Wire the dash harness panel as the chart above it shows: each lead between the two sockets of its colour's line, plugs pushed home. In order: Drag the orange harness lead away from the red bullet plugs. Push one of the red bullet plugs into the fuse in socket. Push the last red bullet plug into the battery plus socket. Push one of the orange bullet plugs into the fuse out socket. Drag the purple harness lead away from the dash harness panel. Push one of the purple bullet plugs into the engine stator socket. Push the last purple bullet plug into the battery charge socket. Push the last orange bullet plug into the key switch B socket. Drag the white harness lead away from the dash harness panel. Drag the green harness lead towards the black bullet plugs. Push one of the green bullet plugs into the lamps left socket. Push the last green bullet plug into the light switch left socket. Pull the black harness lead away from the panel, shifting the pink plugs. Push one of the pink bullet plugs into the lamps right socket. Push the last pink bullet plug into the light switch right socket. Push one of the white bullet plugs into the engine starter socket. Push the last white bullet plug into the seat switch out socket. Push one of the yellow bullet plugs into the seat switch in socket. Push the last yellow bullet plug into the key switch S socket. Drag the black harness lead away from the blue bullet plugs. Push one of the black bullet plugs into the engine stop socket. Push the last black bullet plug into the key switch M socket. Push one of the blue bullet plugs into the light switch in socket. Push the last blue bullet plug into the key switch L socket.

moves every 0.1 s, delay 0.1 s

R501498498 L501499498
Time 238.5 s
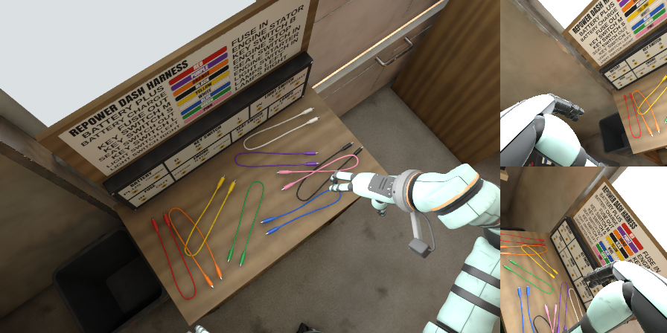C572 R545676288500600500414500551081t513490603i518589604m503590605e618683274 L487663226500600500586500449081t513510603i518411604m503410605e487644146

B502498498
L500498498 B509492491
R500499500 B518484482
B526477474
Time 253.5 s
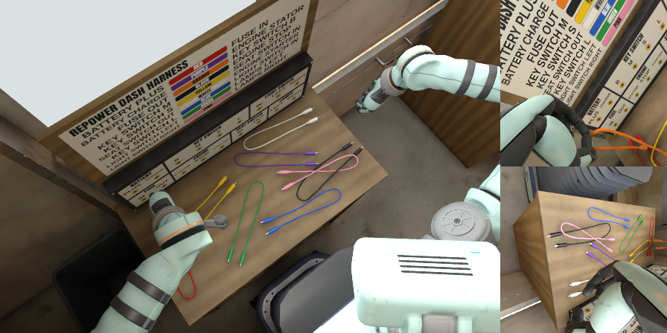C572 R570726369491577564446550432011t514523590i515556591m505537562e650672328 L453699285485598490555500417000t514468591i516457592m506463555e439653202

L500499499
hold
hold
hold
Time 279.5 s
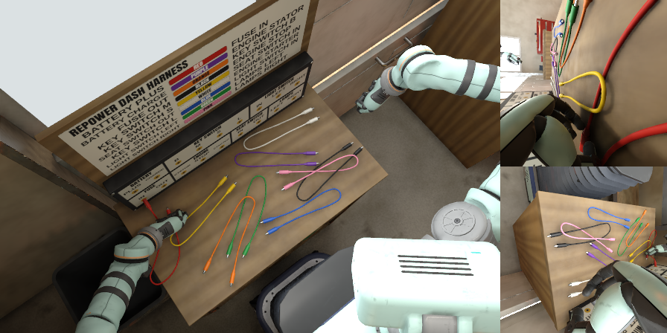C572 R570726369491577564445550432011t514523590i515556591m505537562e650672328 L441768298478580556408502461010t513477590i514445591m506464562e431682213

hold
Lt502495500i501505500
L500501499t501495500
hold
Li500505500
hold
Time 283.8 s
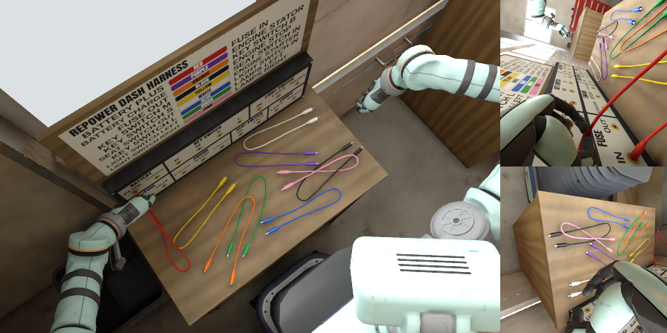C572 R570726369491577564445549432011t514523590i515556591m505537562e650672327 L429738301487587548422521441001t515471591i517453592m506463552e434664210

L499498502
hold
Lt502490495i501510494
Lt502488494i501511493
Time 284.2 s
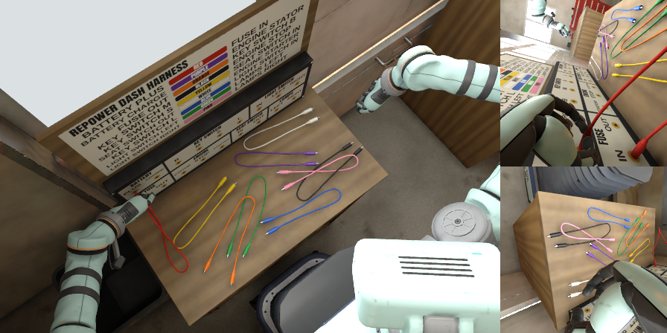C572 R570726369491577564446550432011t514523590i515556591m505537562e650672328 L429738302487587548422521441001t515471591i517453592m506463552e434664211

L499499500t502486493i502513492
Lt502484491i503514490
Lt502483490i504516489
Lt502482489i504517488
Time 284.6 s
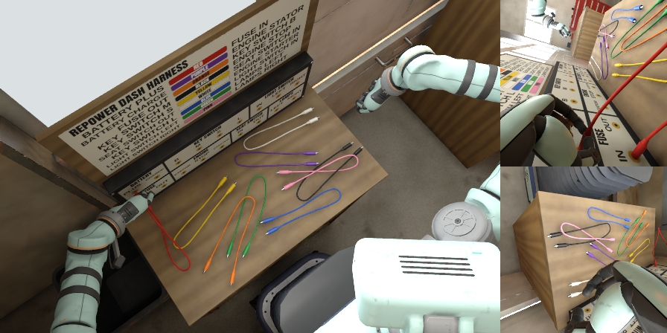C572 R570726369491577564445549432011t514523590i515556591m505537562e650672328 L429737302487587548422521441001t515471591i516453592m506463552e434665211

L498499500
L496499501
L495500502
L494500503
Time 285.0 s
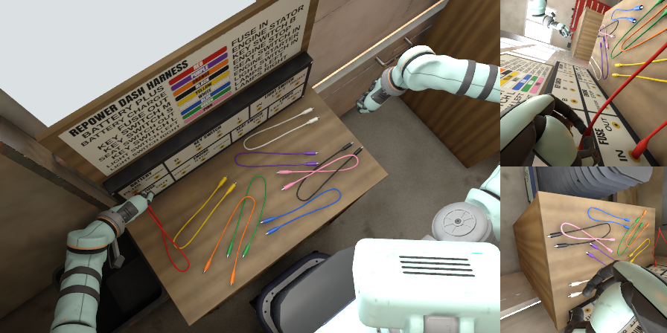C572 R570726369491577564445550432011t514523590i515556591m505537562e650672328 L429737302487587548422521442001t515471591i515453592m506463552e434665211

L494499503
L494499503
L494500504
L493500504
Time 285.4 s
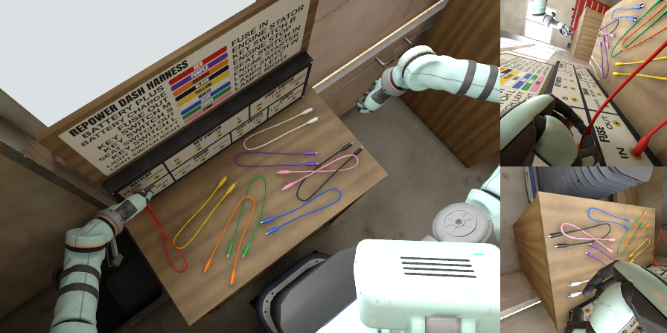C572 R570726369491577564445549432011t514523590i515556591m505537562e649672328 L428737303488587548422521442001t516471590i515453592m506463552e434665213

hold
hold
L496499501t499483491
hold
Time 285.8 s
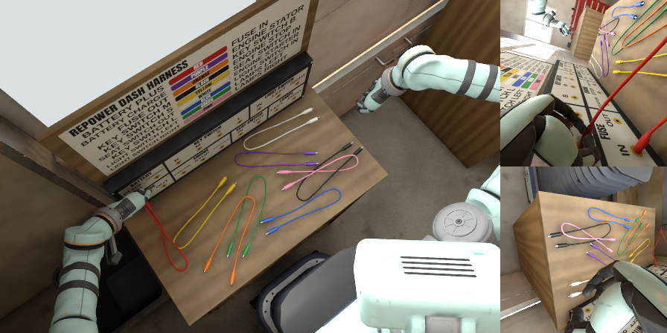C572 R570727369491577564445549432011t514523590i515556591m505537562e649672328 L427738304488587548422521442001t517471590i515452592m506463552e434666214

hold
hold
L497499499t499488493i503514490
L498499497t500496498i501505497
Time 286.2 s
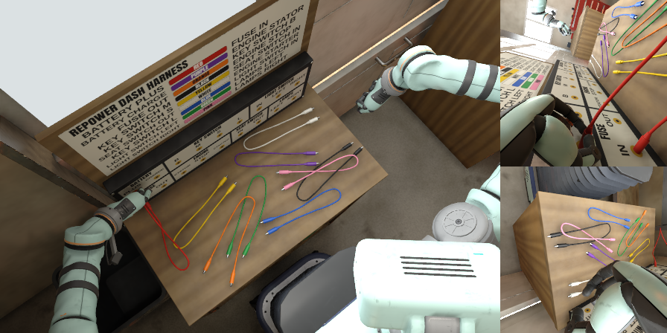C572 R570726369491577564445549432011t514523590i515556591m505537562e649672328 L427738304487587548422521442000t517470590i515452593m506463552e434666214

L499499497t500501500i500499500
L499498497t500502500
L501494495t500503501i500499500
L504490491t500503500i500498499
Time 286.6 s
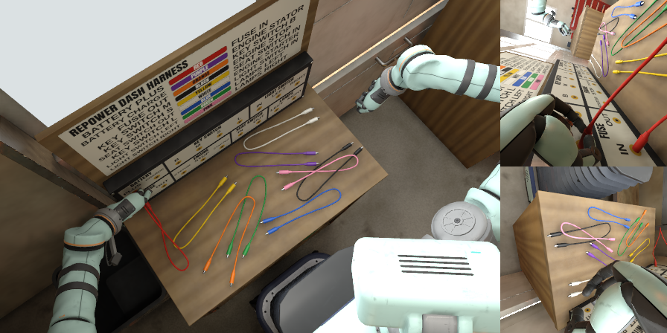C572 R570727369491577564446550432011t514523590i515556591m505537562e650672328 L427738304487587548422521441003t517471590i515450593m506463552e434665213

L508485483500497501500t499506500i499494499m500500502e501492479
L512481478500494502500m500501505e504486472
L516486477500489503500t498503500m500502506e507482472
L518494479499483504500m500501506
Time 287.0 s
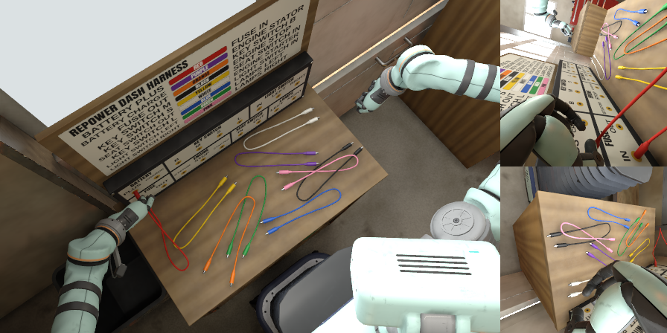C572 R570726369491577563446549432011t514523590i515556591m505537562e650672327 L430732296482586547426519436010t516477590i514445592m506463556e435661203

L518501483497480504500m500500505
L516506486497479504500t499500500i500500499
L515507488498478504500
L515507488498478503500m499500501e501497503
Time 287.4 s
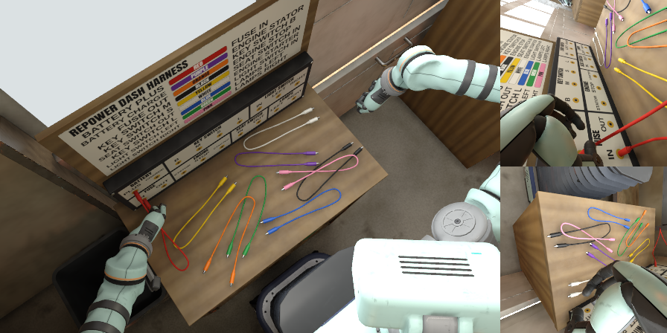C572 R570726369491577564446549432011t514523590i515556591m505537562e650672328 L437733289463586536448513416011t515477590i514444592m506464561e438654196

L515507487497477503500e498504506
L514507487497477502500e496509511
L514508487497477502500e494512516
L514507488497476502500e493511521
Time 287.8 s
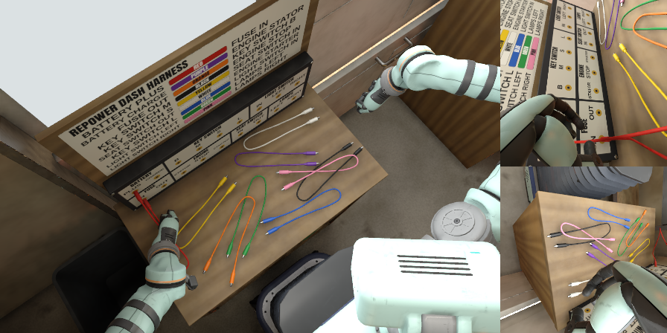C572 R570727369491577564446550432011t514523590i515556591m505537562e650672328 L443736284453586519476509403011t514477590i514444591m505464562e438655197

L515508488497475502500e495510532
L516509488498474502500e499505542
L517509487498473502500e506500552
L517509487497473502500e511498555
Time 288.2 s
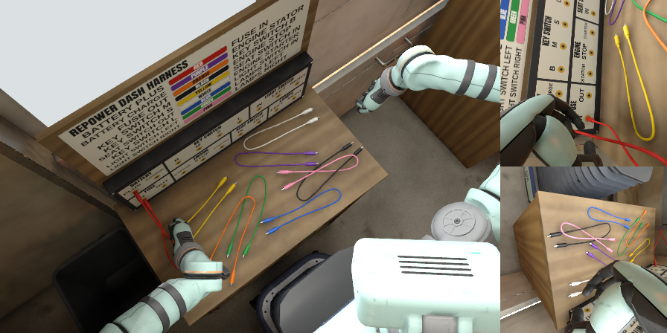C572 R570727369491577564446550432011t514523590i515556591m505537562e650672328 L450741277448585494519504402011t514477590i514444591m505464562e436659210

L516509488497472502500e517498557
L517509488498471502500e523496557
L517509488498470502500e530495555
L517511487497469502500
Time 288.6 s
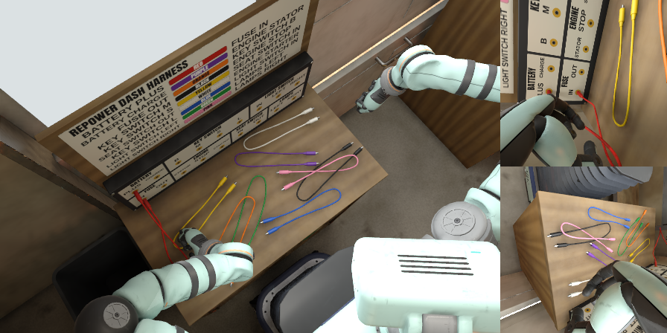C572 R570726369491577564446550432011t514523590i515556591m505537562e650672328 L458746271455584469558502418011t514477590i514444591m505464562e443658233

L517512488496470502500
L516513489496472502500
L512518491497479502500
L508522494498486501500
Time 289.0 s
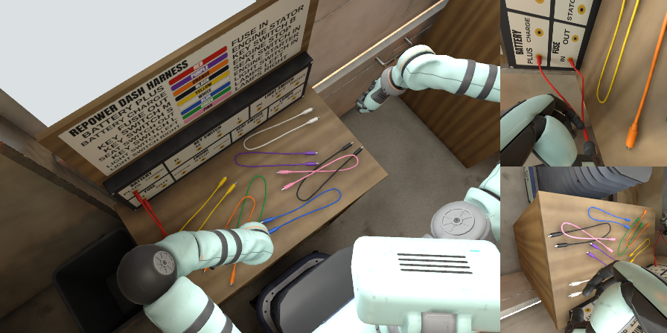C572 R570727369491577564445550432011t514523590i515556591m505537562e650672327 L465751265468581450585500447011t514477590i514444591m505464562e456658253

L504520497499493500500
L501513498
L500506498e497509501
hold
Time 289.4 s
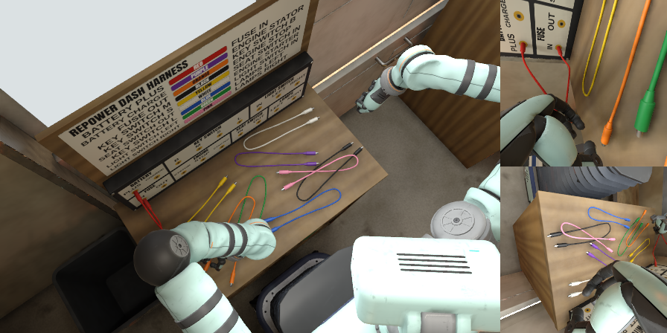C572 R570727369491577564446549432011t514523590i515556591m505537562e650672328 L467760264474579445591500458011t514477590i514444591m505464562e460665260

hold
hold
L500503501501499501500
L500508501
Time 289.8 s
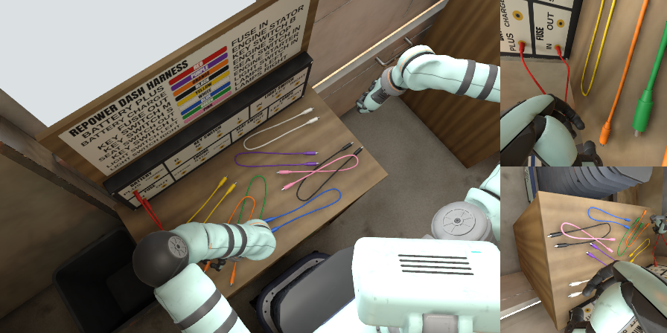C572 R570726369491577564445550432011t514523590i515556591m505537562e650672328 L467760264474579445591500458011t514477590i514444591m505464562e460666259

L500511500501500501500
L500512500501500500500
L500509499
L500506498
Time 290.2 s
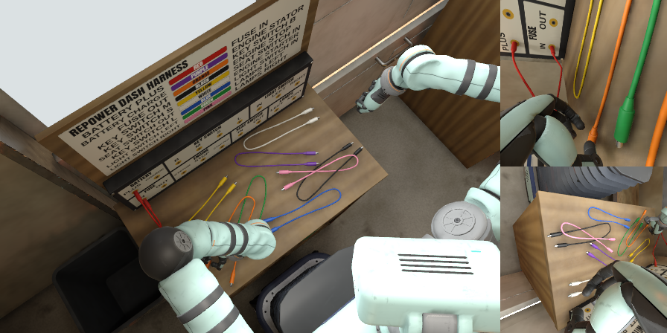C572 R570727369491577564445549432011t514523590i515556591m505537562e650672328 L467766265474580445591502459011t514477590i514444591m505464562e461670262

L500504499
L500503499
L500501499
hold
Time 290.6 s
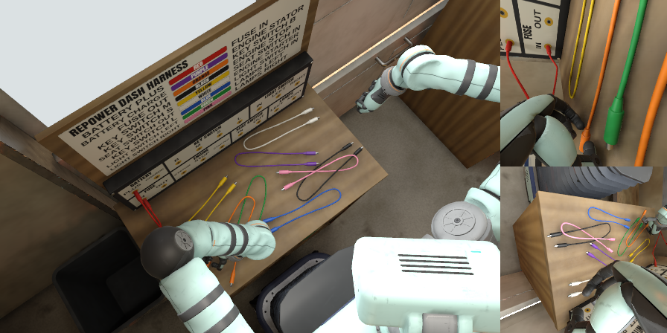C572 R570726369491577564445549432011t514523590i515556591m505537562e650672328 L468768265474580446591502459010t514477590i514444591m505464562e461672262

hold
Lt501496501i501504501
hold
Li501505500
Lt501497500i501505500
Li500505500
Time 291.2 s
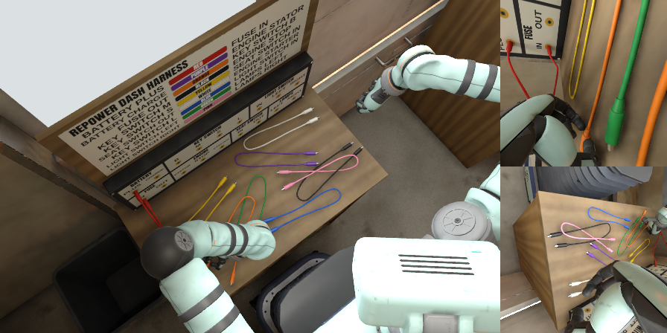C572 R570727369491577564445549432011t514523590i515556591m505537562e650672328 L467768265474580446591502459006t514474591i515446592m505464562e461672262

Lt501500500i500505500
Lt500504500i500505500
Li500505500
Li501505500
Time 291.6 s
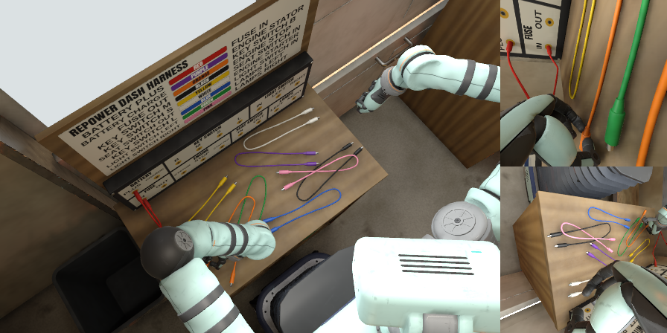C572 R570727369491577564445549432011t514523590i515556591m505537562e650672328 L467768265474580446591502459004t514473590i515450592m505464562e461672262

Li500505500
Li500505500
Li500505500
Lt500498499i500501499
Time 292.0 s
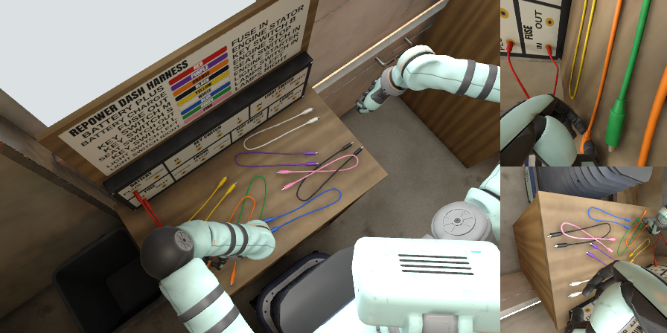C572 R570727369491577564445549432011t514523590i515556591m505537562e650672328 L467768265474580446591502459005t514476590i515453592m505464562e461672262

Lt501495499i501504498m500499499
Lt501492498i501506497m501500497
Lt501493498i501506497
Li501507497m500500497
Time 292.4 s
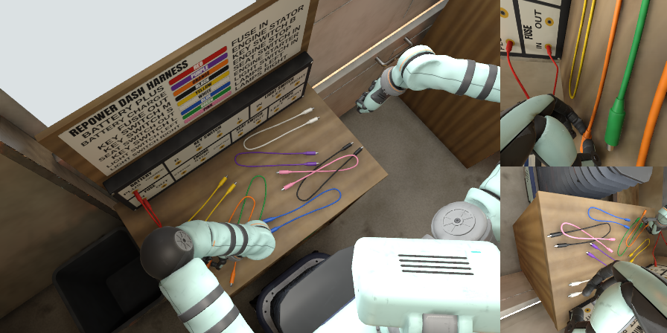C572 R570727369491577564445549432011t514523590i515556591m505537562e650672328 L467768265474580446591502459003t514474590i516454591m505464561e461672262

Lm500500497
hold
Lt501493497m500500497
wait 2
Lm500499498
hold
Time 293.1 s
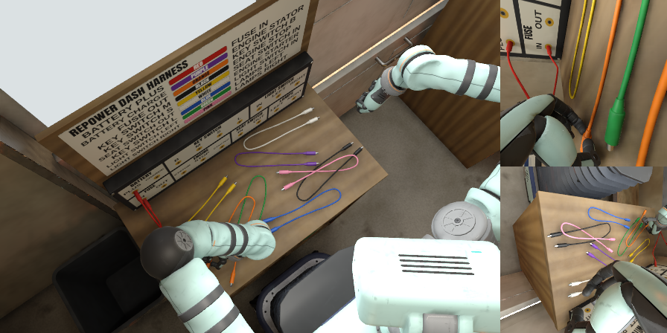C572 R570727369491577564445549432011t514523590i515556591m505537562e650672328 L467768265474580446591502459003t514474590i516454591m505463554e461672262

hold
L500496498t501489495i502511494
L500490498t502484491i503516489
L500479499500501500500t502485492i503515490e497485493
L500468501499502499500t502488495i502512493m500499499
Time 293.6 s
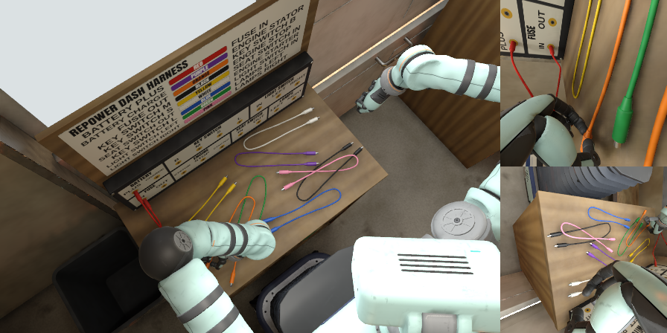C572 R570727369491577563445549432011t514523590i515556591m505537562e650672328 L467765265474580446591501458002t514474590i516455592m505463553e461670262

L498457502497504497500t501490496i501510495
L496449504496507495500t502488495i502511493
L495449506495510494500t502486493i502513491e486467465
L494452508494513493500t502485492i502514489e484476463
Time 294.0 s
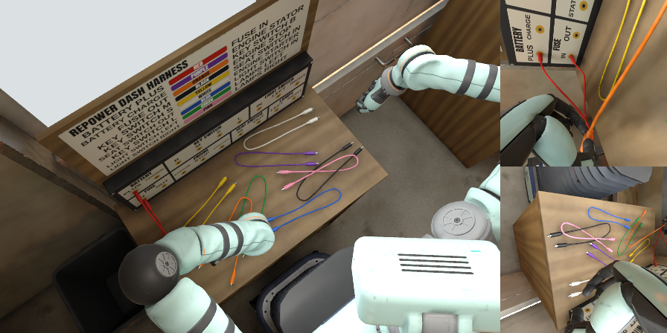C572 R570726369491577564445549432011t514523590i515556591m505537562e650672327 L467746267474579445587495451003t514474591i516455593m505462553e458655253

L493458510493516493500t502483491i503516488e485484466
L493466511493518493500t503482490i504517487e485493471
L492473512493521494500e484501475
L492480512493522494500e483509479
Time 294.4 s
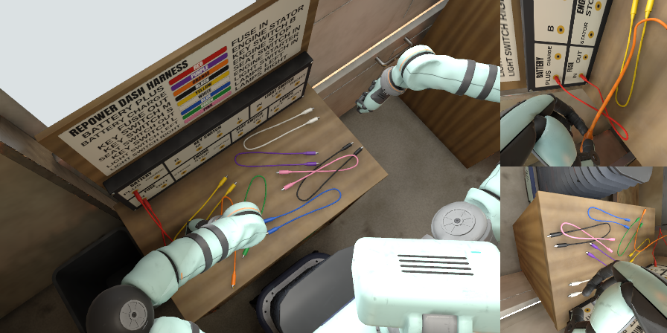C572 R570726369491577564445549432011t514523590i515556591m505537562e650672328 L464729272468577445570480432003t514474591i516455593m505462553e451647237

L492488512494522494500e483514482
L492492512495523495500
L492495511495523496500
L493497511494523496500
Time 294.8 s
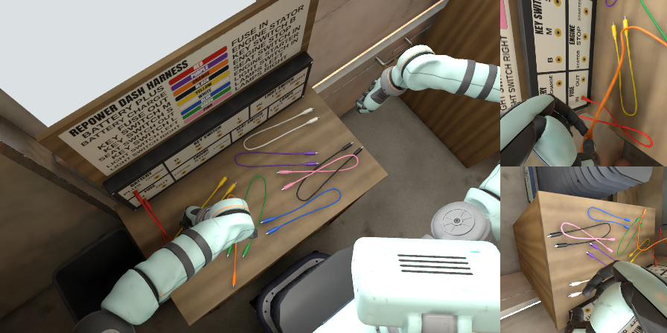C572 R570727369491577563445549432011t514523590i515556591m505537562e650672328 L460724278456575451541468415003t514474591i516455593m505462552e444652229

L493498511494523497500
L493499511495523497500
L493500511496523497500
L493501511496523497500
